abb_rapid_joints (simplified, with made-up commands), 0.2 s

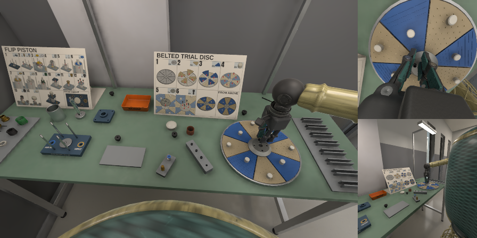R joints 104 52 72 122 -90 -83 137, 625 -203 58, 3 -8 -100, -93 -37 0, 16. Torso joints 604. Base. Head 17 47. Camera 127 22 602, 66 20 -73, 29 -96 0
MoveAbsJ [103.8,52.1,71.9,122.2,-90.0,-83.0,137.0], v10, fine, tool0;
g_MoveTo 16.4;
Set_torso [603.8];
Set_base [0.0,0.0,0.0];
Set_head [16.7,46.7];

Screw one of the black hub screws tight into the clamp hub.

MoveAbsJ [104.5,52.1,71.6,122.3,-90.3,-82.0,122.6], v30, fine, tool0;
g_MoveTo 22.7;
Set_torso [600.1];
Set_base [-0.1,0.0,0.0];
Set_head [16.6,46.7];
